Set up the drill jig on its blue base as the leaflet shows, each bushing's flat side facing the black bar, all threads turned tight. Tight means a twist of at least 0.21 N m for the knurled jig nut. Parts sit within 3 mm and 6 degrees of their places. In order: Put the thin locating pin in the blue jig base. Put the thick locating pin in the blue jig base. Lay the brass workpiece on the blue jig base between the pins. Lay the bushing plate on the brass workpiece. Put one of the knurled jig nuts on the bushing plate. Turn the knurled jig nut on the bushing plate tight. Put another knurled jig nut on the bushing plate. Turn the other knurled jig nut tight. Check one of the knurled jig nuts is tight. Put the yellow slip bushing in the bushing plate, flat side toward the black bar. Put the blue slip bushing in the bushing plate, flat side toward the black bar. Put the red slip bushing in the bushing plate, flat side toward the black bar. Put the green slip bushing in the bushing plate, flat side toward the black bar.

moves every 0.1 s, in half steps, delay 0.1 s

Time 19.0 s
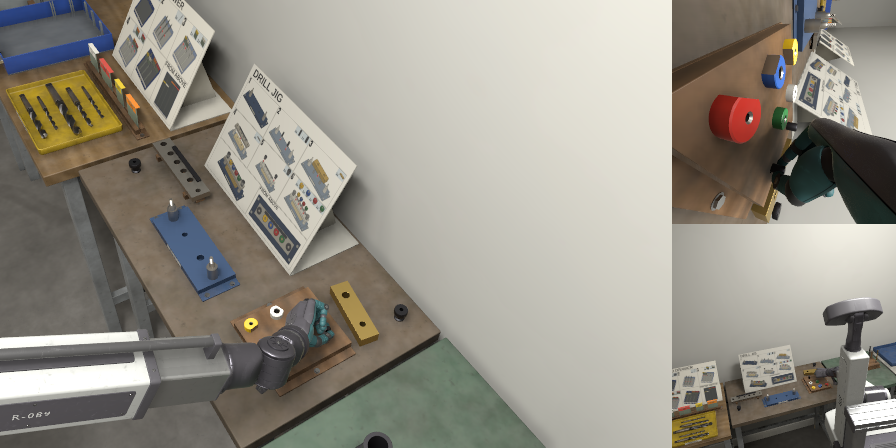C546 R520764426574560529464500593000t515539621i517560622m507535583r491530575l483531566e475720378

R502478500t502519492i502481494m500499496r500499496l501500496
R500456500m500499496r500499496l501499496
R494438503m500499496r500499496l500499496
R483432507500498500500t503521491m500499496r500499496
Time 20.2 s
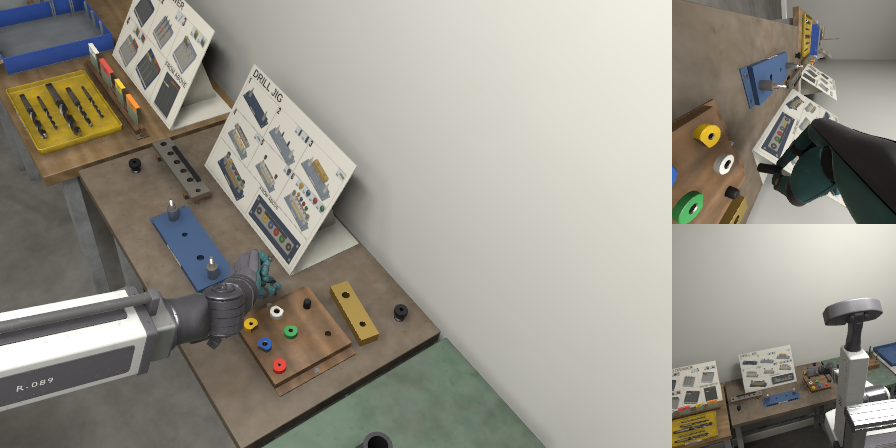C546 R486744443565563542445501583000t514538622i518558622m507532570r492528565l484531556e450701388

R409510579502476502500
R414512582502476502500
R414516586502478500500
R419518588502478500500
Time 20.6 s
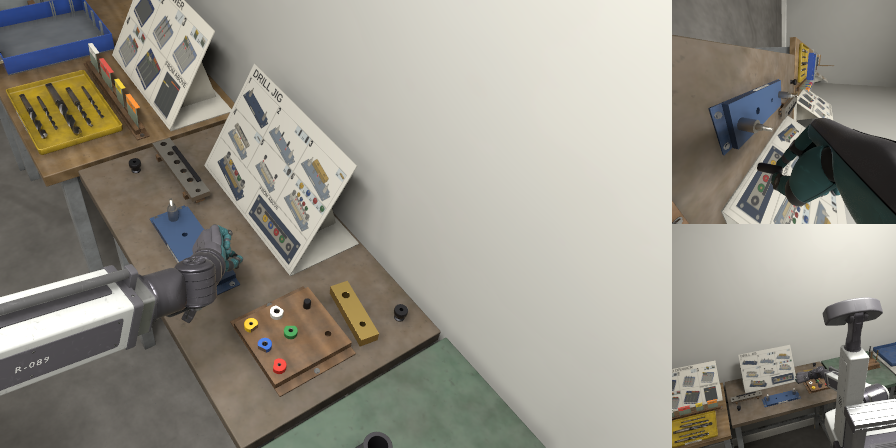C546 R467746460557563552432501573000t515538622i518558622m507532570r492528564l483531556e441703400

R419524590504478499500
R419528590504478499500
R424534581504480497500t506523489
R428538570504480497500
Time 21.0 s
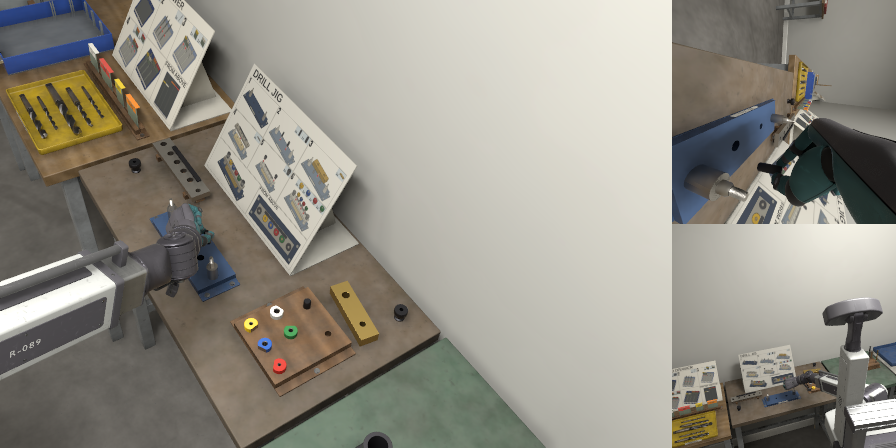C546 R449751479550561561422501563000t515538622i518558622m507532570r492528564l483531556e433709415

R445540549504486499500
R462536530502492500500
R484524513
hold
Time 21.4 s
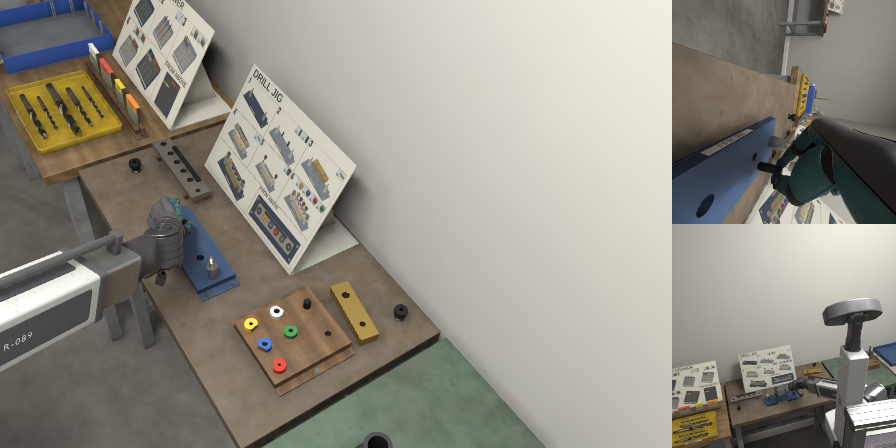C546 R438758488546560566417501556000t515538622i518558622m507532570r492528564l483531556e428715422

hold
hold
hold
R502500500503498506500t506522490r500501498
R504500497506498513500
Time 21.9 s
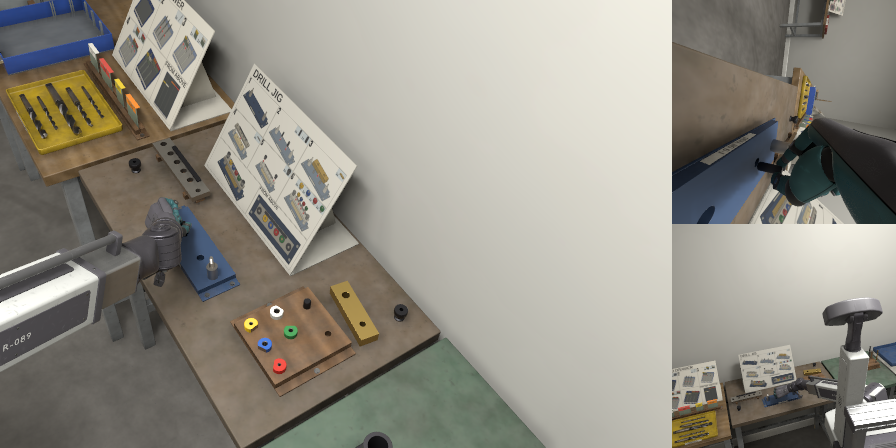C546 R438759489545560566417501556000t515538622i518558622m507532570r492528564l483531556e428716422

R504502497506498515500
R502506498
R502510498502500502500
R502510498
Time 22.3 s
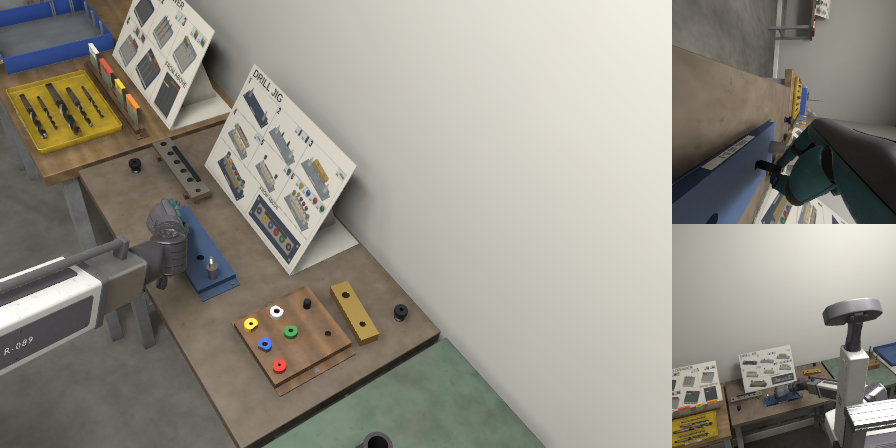C546 R438760488540561569417492555000t517537622i518558622m507532570r492529564l483531556e431718421

R502510500
R502514502
R504498501
Rt506523489i501485495
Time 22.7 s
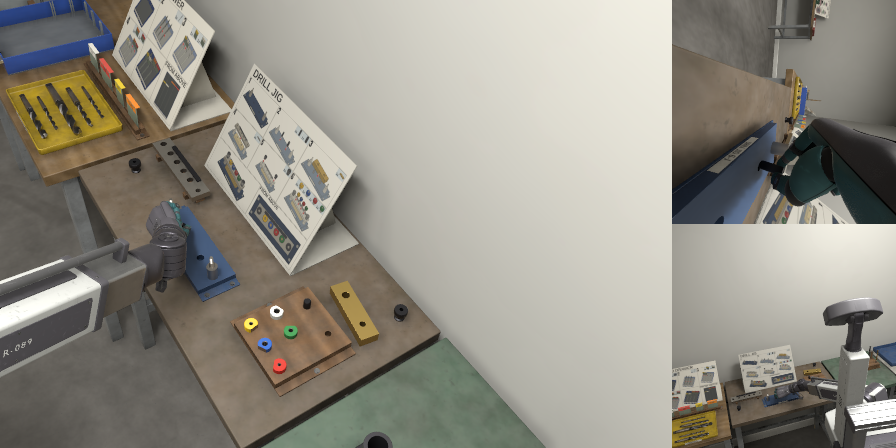C546 R438761488540560569417492555000t516538622i517558622m507532570r492529564l483531556e430719421

hold
R502500498
hold
hold
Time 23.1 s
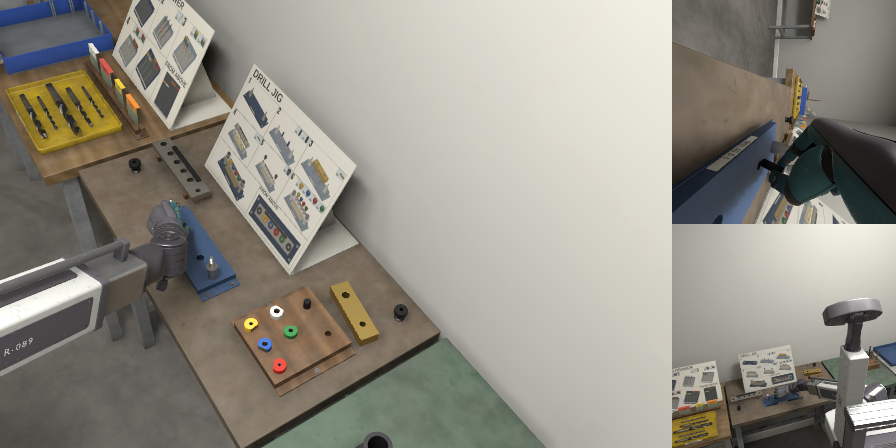C546 R438760488540560569417492555000t519538622i516558622m507532570r492529564l483531556e430718421

R502496500t501523489
R502494500
R502492500
R502492500
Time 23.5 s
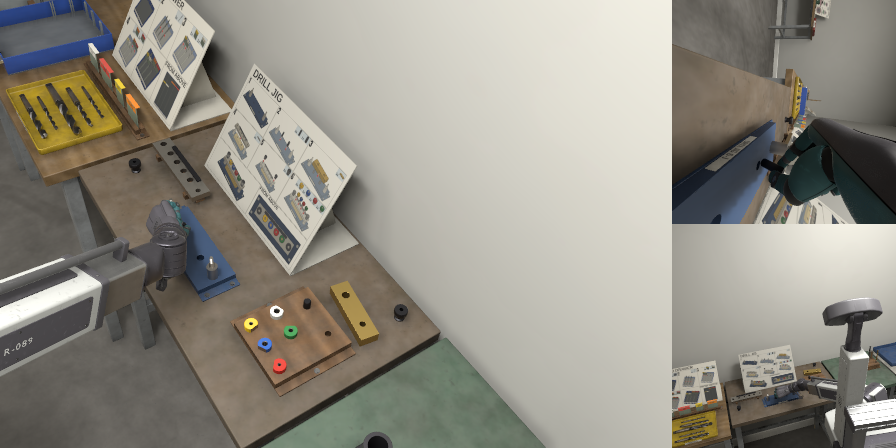C546 R438760488540560569417493555000t519538622i516558622m507532570r492529564l483531556e430718421

hold
Rt500522489
hold
hold
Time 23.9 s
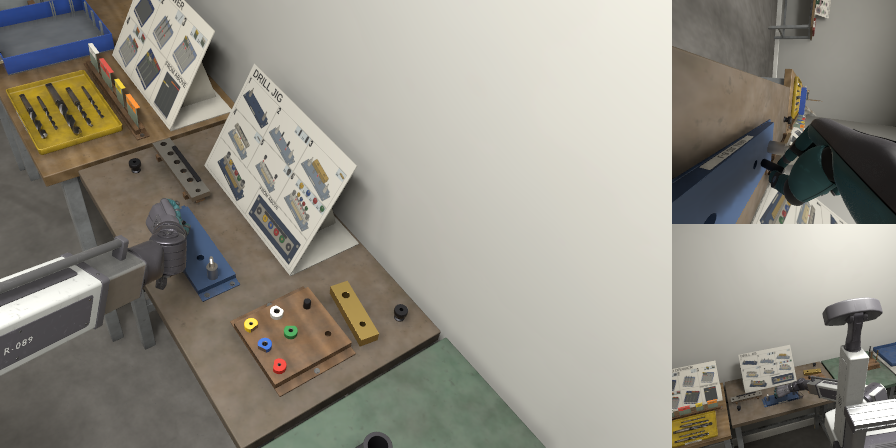C546 R438759488540560569417493555000t518538622i516559622m507532570r492529564l483531556e430717421

hold
R502500500495500497500
R502500500489500492500
R500498502484500486500
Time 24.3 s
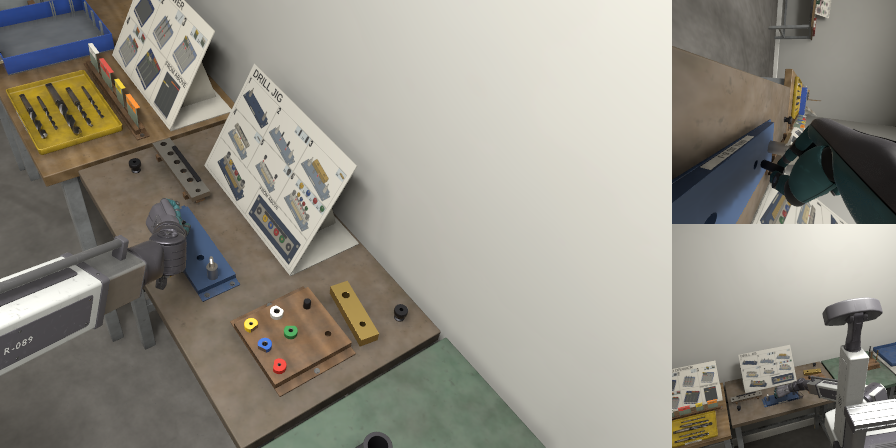C546 R438759488541561568417495555000t517538622i516559622m507532570r492529564l483531556e430716422

R500498502484500486500
R500498502483500484500
R500498500481500485500
R500498500486502488500t500522490i503484495
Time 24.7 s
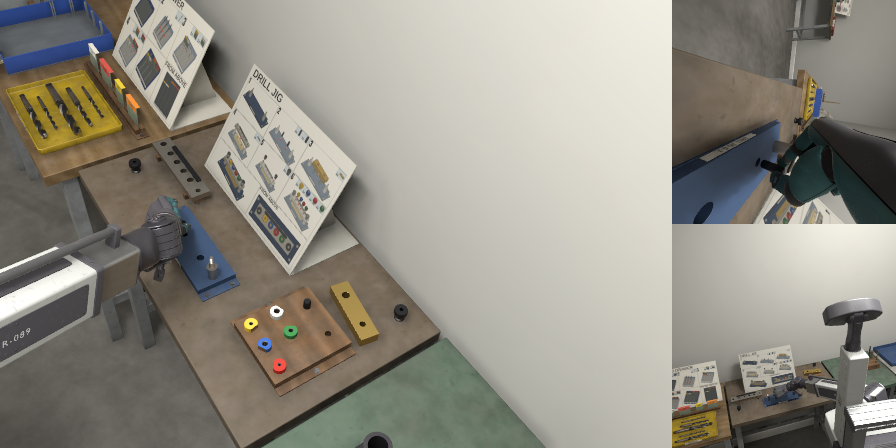C546 R438759488548564560417511555000t517538622i516559622m507532570r492529564l483531556e426711426

R502504500
R502508500
R502510500
R502510500
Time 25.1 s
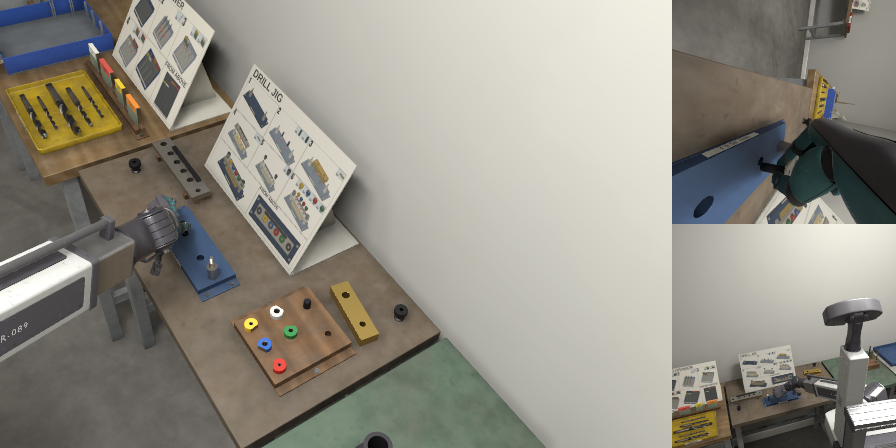C546 R438760489551565557418517555000t514539621i517559622m507532570r492529564l483531556e425711427

R502510500
R502510500t505521490i502482494
R504512499
R504514499
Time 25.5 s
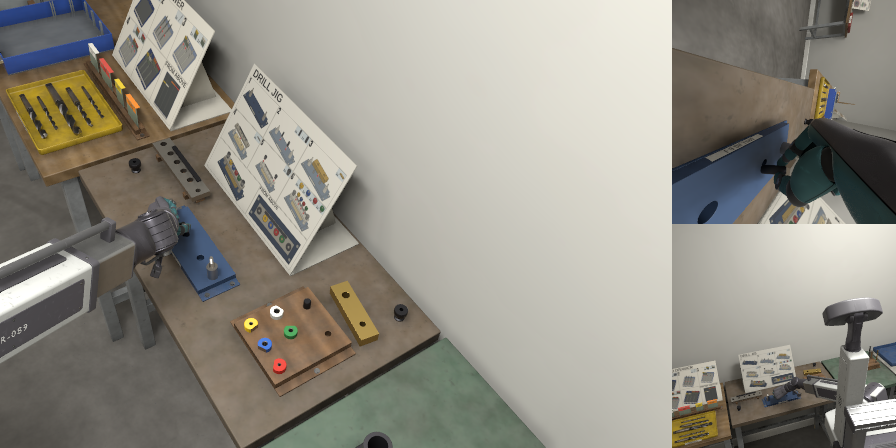C546 R438762489551565557418516555000t511540621i517560622m507532570r492529564l483531556e425713427

R504514499t510519492
R504498499
hold
hold
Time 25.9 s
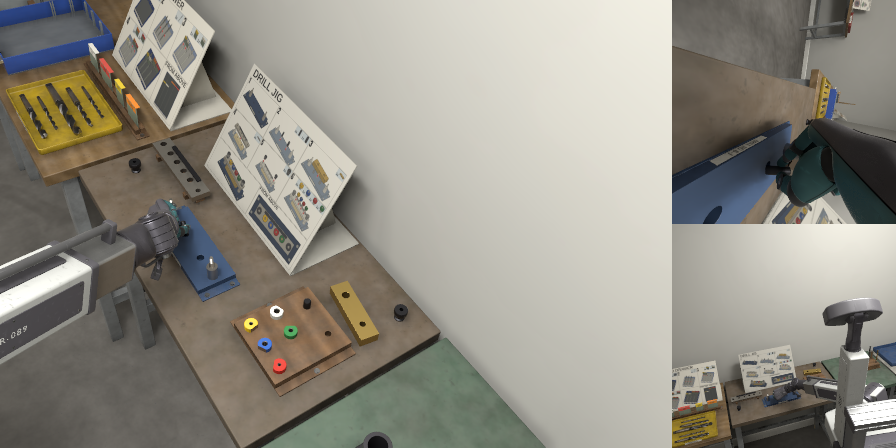C546 R438762489551565557418516555000t513541621i517560622m507532570r492529564l483531556e425713427

R502498500t502517493i502483493
hold
hold
R502498498t502514494i496486494m500500501r499500500l500500502
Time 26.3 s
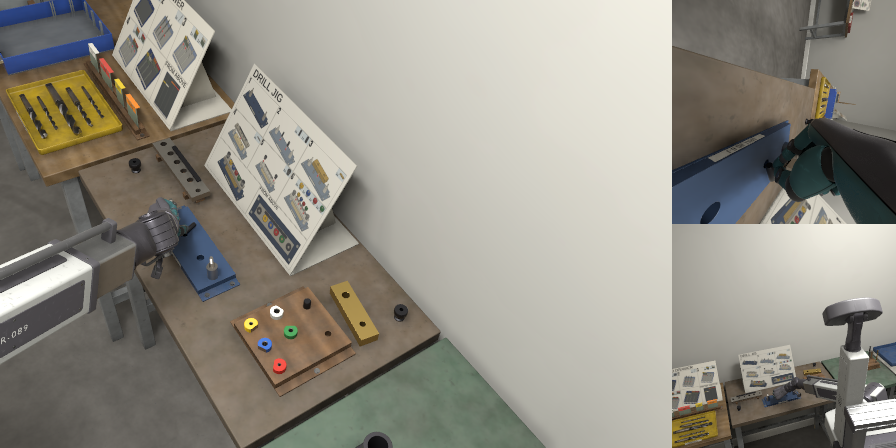C546 R438762489551565557418516555000t515548619i525552620m507533570r492529564l483531556e425713427

R502496498t502499499i494498499m500501503r499500503l501500506
R504494499t502483503i494512503m500501507r500500506l500501510
R504490499t502478503i495518503m500501510r500502511
R502480500t503481503i498517503m500501509
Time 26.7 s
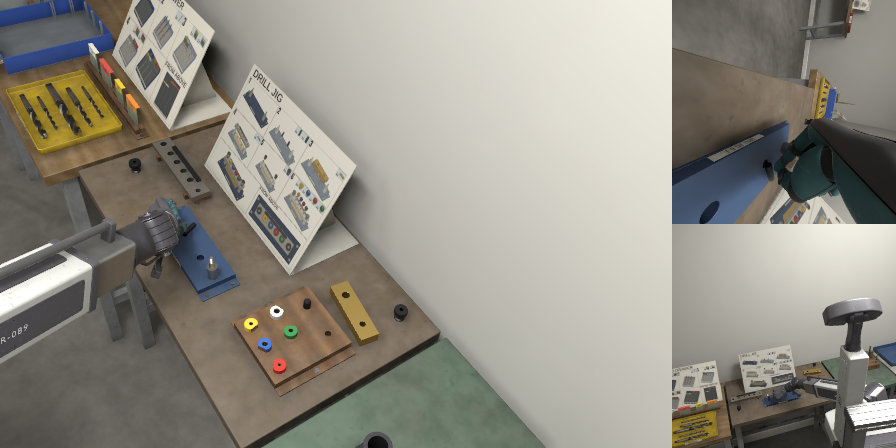C546 R438761488551565557418516555000t513540620i518556621m506534575r492529570l483531563e425712427

R502472500t500490501i498509501m500502508r499502506l500500502
R502468500m500502507l500501505
R502470498t501499500
R502480498t501501500i499499500
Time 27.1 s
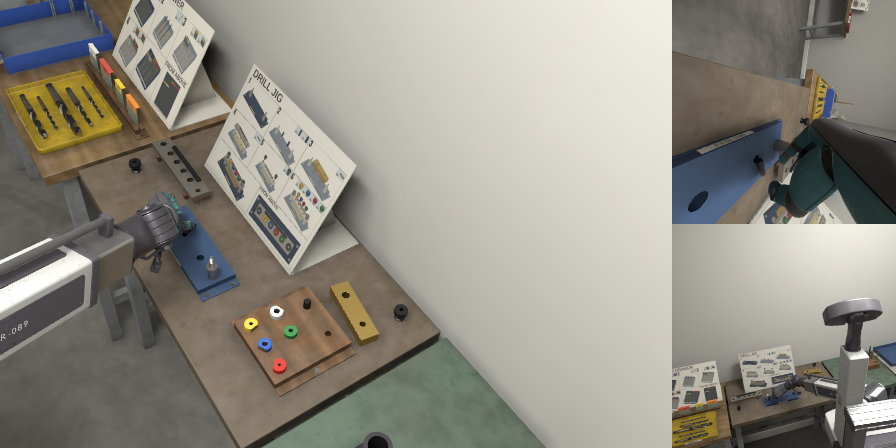C546 R438756489551565557418516555011t514526622i516569623m506536586r491531578l482532569e425707426

Rt501501500
Rl500500501
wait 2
Rt500499500i500502500
Rt500491502i499511500
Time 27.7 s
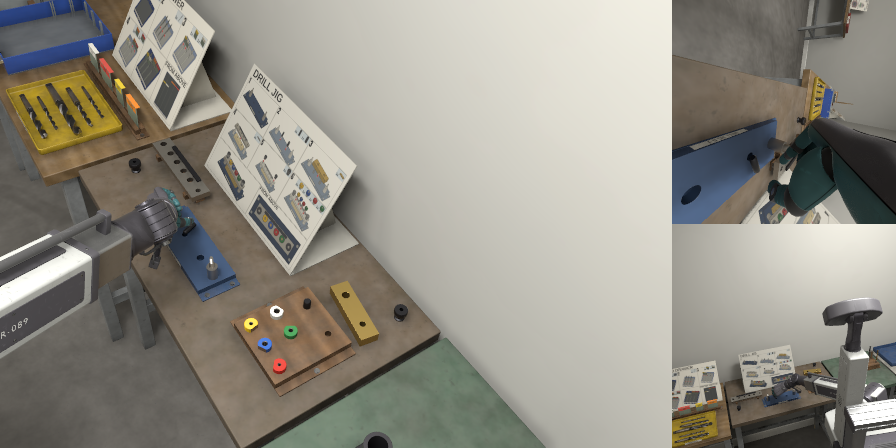C546 R438754488551565557418516555010t515527622i515568623m506536587r491532579l482532570e425706426

Rt500478503i500523499
Rt500472501i500530496
Rt501475498i501524495
Rt500483497
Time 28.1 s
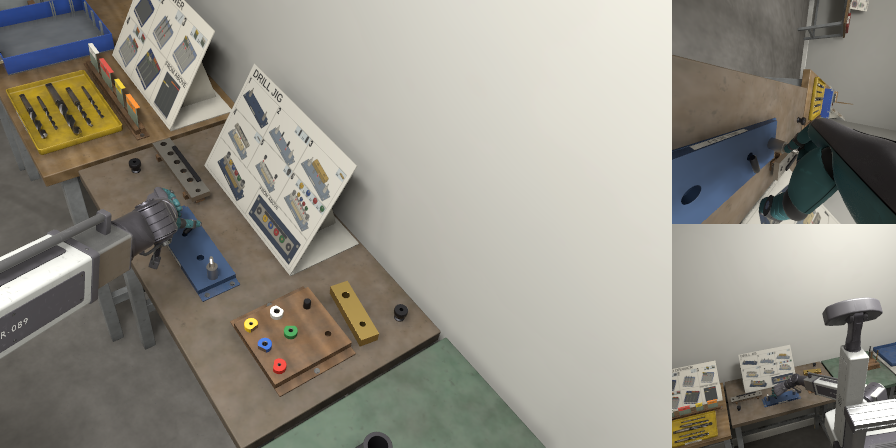C546 R438754488551565557418516555057t515496623i515601619m506536587r491532579l482532570e425706426

hold
hold
hold
R502478500t500504500i500497501
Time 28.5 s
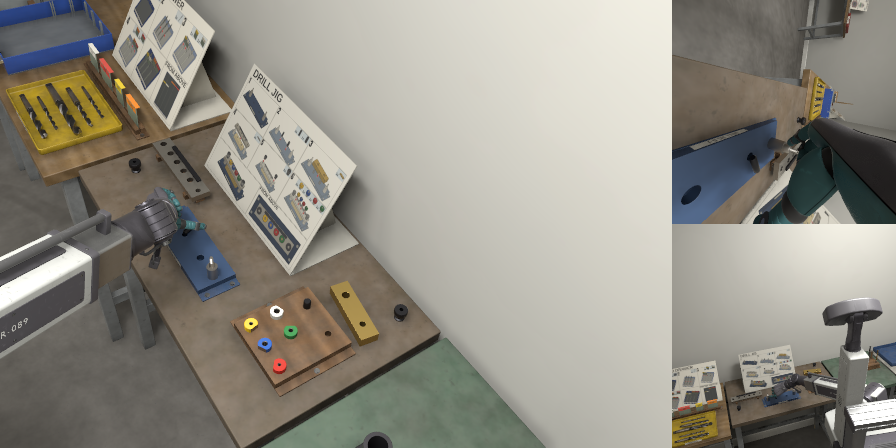C546 R438754488551565557418516555064t515491622i516603619m506536587r491532579l482532570e425706426

R502460500500500502500t500508500i500494502
R502460500504508510500t500510500i499491502
R504476501507518519500t500510499i499490502
R505488503508532537500t500510494i500491498
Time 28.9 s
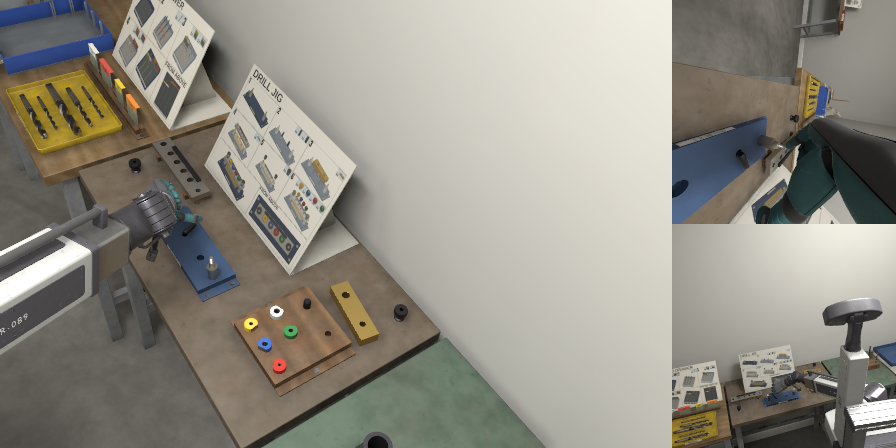C546 R438747489550567555420510560049t515501622i515594621m506536587r491532579l482532570e425701425

R507496503506544554500t500511487i500492493
R507500503499552561500t501510487i501491488
R507502505491556562500t501509490i501491486
R507502507487556559500t501509494i501490491
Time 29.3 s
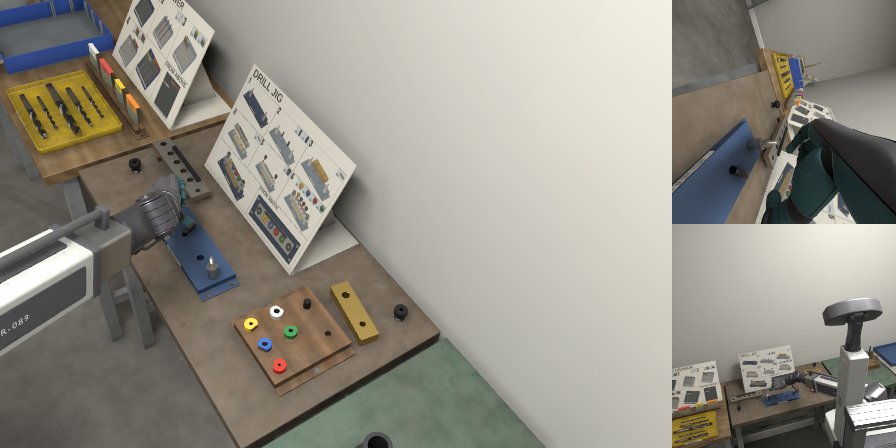C546 R438748489536585539448483584029t516515608i516581610m506536587r491532579l482532570e426701426

R507502505484554551500t501510496i501490496
R507502505481552546500t501510498i501490499
R507504505480552540500t501504499i501494499
R507504505479556536500t501502499i501494499
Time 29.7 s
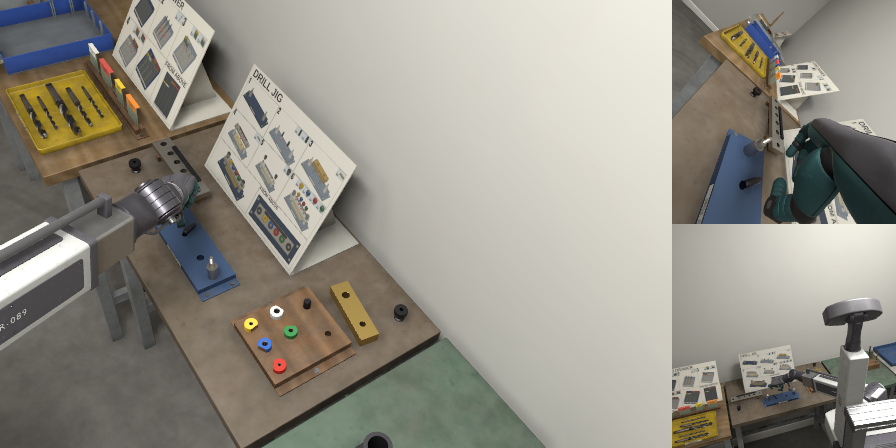C546 R439749489516597518490484598012t517526604i517570605m506536587r491532579l482532570e426698432

R507504503480558529500t500501500
R507506503483562523500t500502500
R505508503487564518500i499500500
R504508501492568511500t500501499i500497499m500500499r500499498l500500499
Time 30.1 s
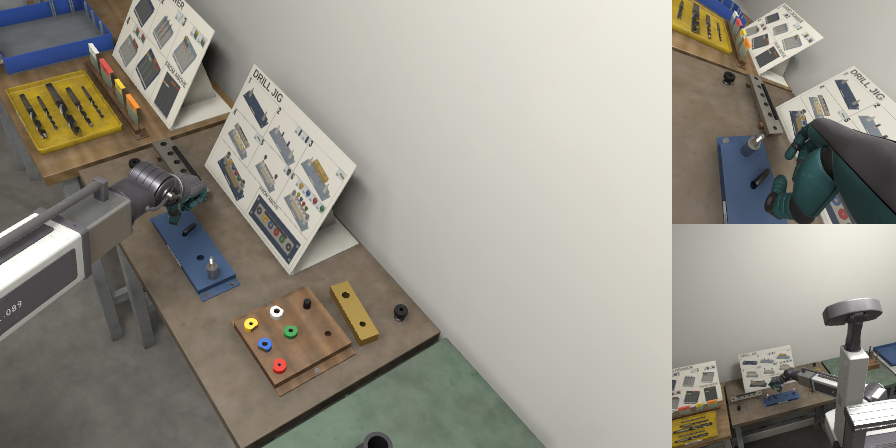C546 R439751490502600502534497594009t517528604i518567605m506536587r491532579l482532570e422696439

R504508501499568504500t500499500i500499500m500500499r500500499l500500501
R502508500506566497500t500501500i500498500l500500501
R500510500511566494500i500501500m500500501
R500510498517566493500i500501500m500500501
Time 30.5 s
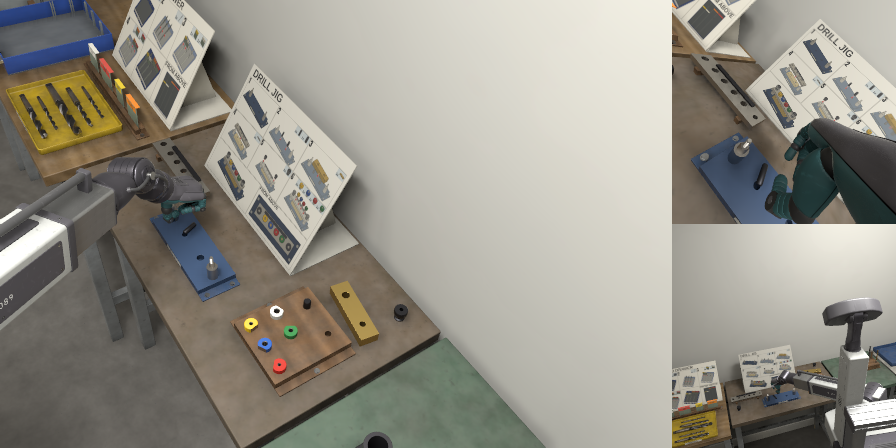C546 R439752490503600504573495568007t517529604i518565605m506536586r491532579l482532570e413698443

R500512498523568490500
R499514496529572491500
R499516496536576494500
R500518498536578500500
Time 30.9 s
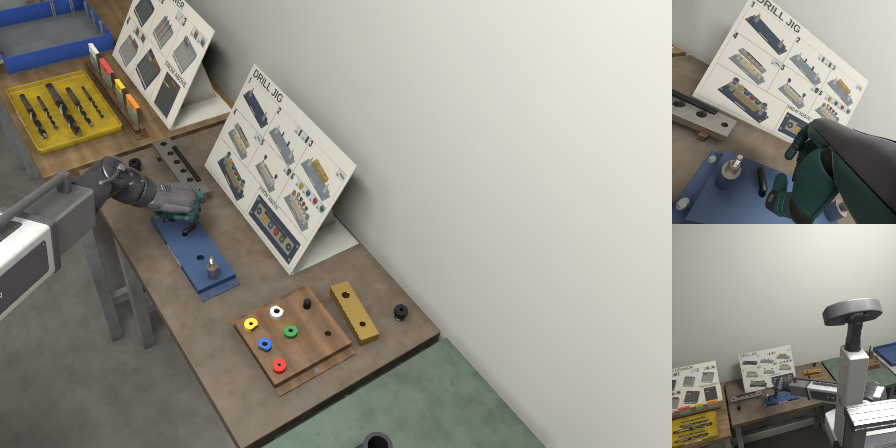C546 R439755490514597520596482522007t517529604i518566605m506536587r491532579l482532570e401705447

R500518500537582506500
R502522500531582515500
R502524500523576521500
R502526500516560522500
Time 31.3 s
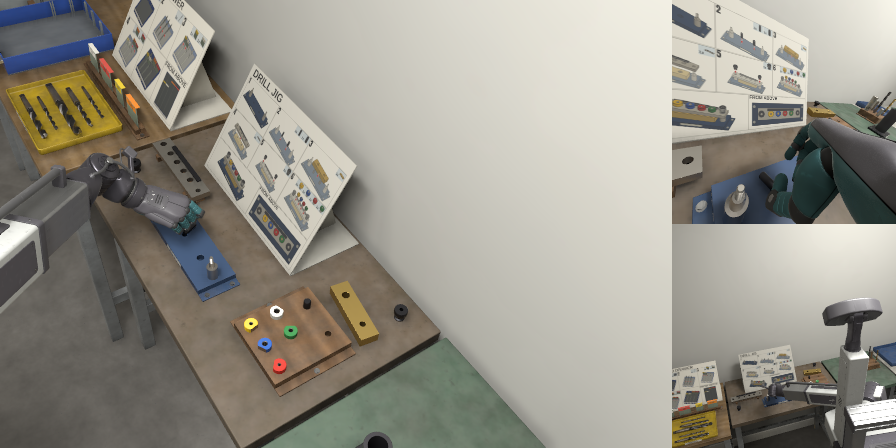C546 R440759491521592532593491464007t517529604i518566605m506536587r491532579l482532570e398709458

R500524500509542517500
R502516500504522510500
hold
R502502498498500502500
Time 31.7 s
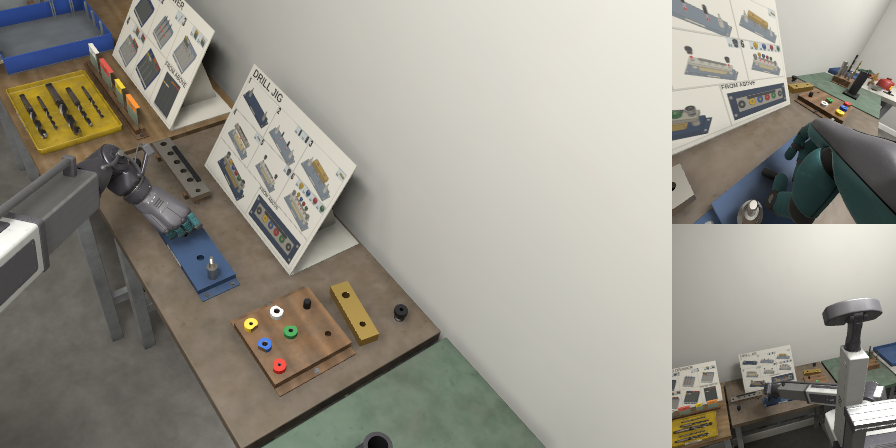C546 R439762491521592532584499446007t517529604i518566605m506536587r491532579l482532570e399710463

hold
R502500500
hold
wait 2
R504508499
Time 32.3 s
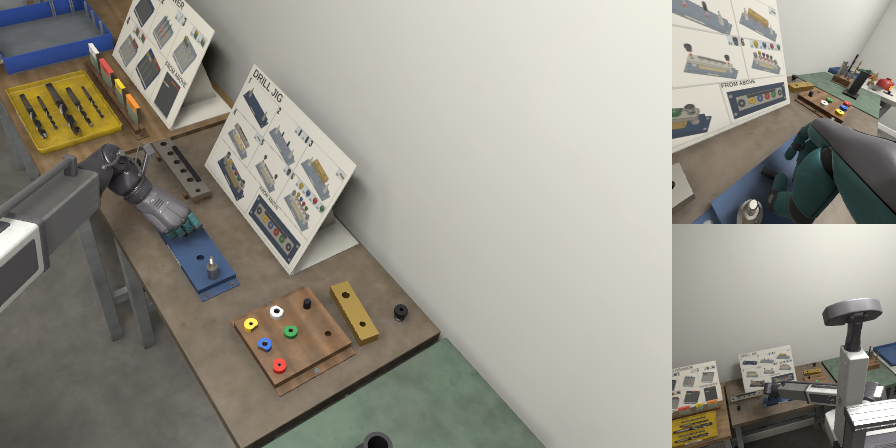C546 R439762491520593531584500446007t517529604i518566605m506536587r491532579l482532570e399709463

R504518499
R504522499
R502522500
R502520500
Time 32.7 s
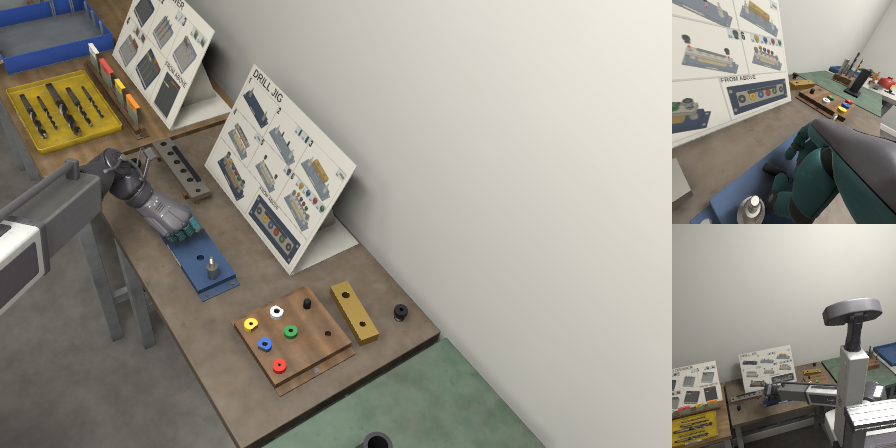C546 R440766491520593531584499446007t517529604i518566605m506536587r491532579l482532570e400713463

R502518500
R502514500
R502510500
hold
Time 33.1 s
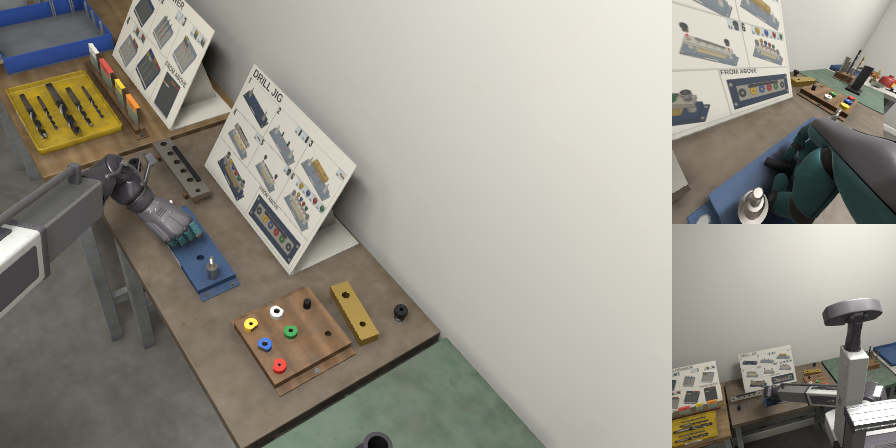C546 R440769491520593531584500446007t517529604i518566605m506536587r491532579l482532570e400716464

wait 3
R504502499
hold
R502502500
R502502500
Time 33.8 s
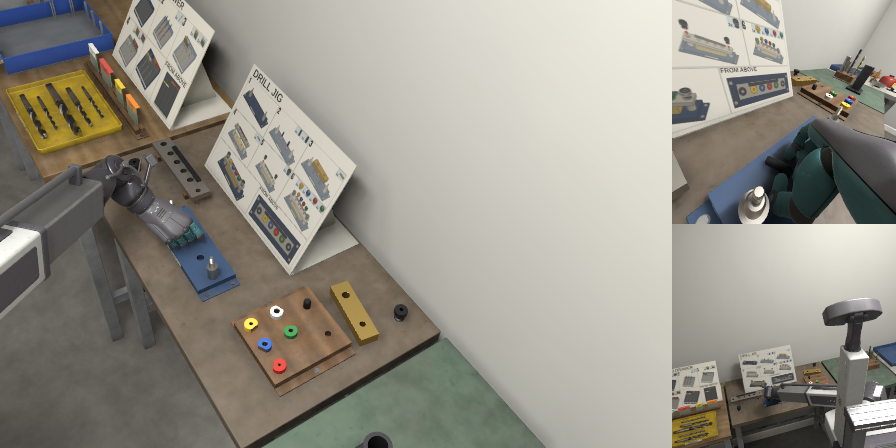C546 R440770491520593531584499446007t518529604i518566604m506536587r491532579l482532570e400716464

hold
Rt500503500i500497500
Rt500505500i500496500
Ri500496500
Ri501496500
Ri501496499
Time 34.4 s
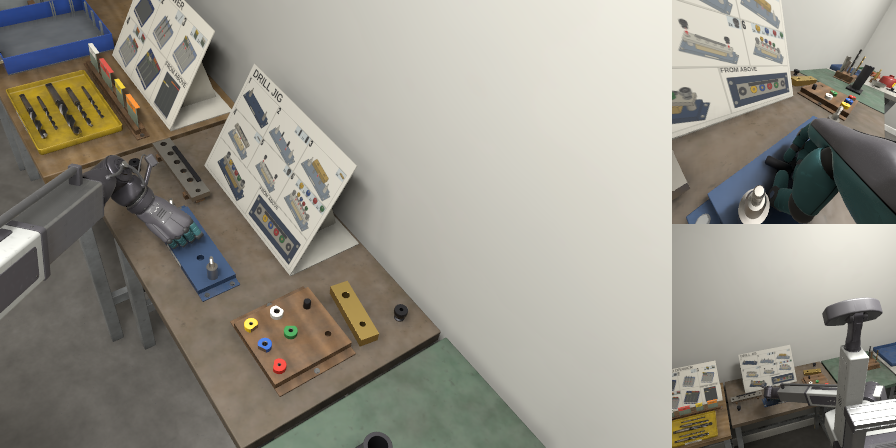C546 R440770491520593531584500446000t518534604i518562604m506536587r491532579l482532570e400716464

Rt500502500i501496499
Rt499503500i500496499
Rt500500501i499500500
Rt500501499i500498499m500500499r500499498l500500499
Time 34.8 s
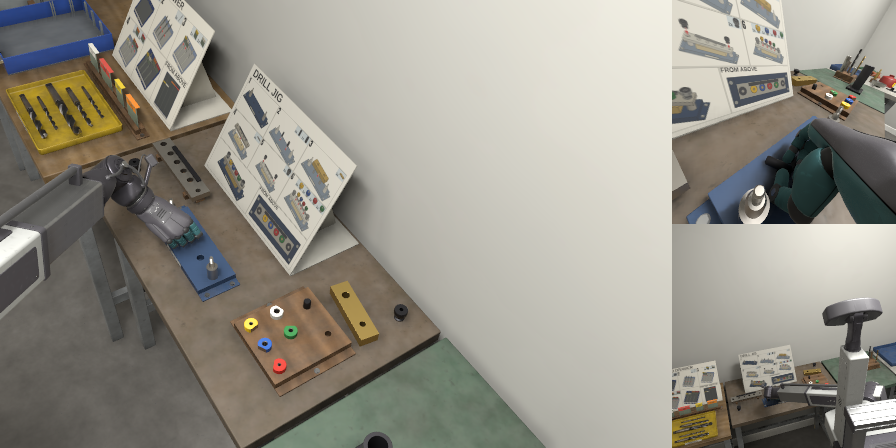C546 R440770491520593531584500446000t518535604i519559604m506536587r491532579l482532570e400716464

R502502500t500502498i501497498m500498496r500499496l501499497
Rl502499496
Rt500502499i501496498m500498496r500499496l502499496
Rt500501500i500497499m500498496r500499496l501500496
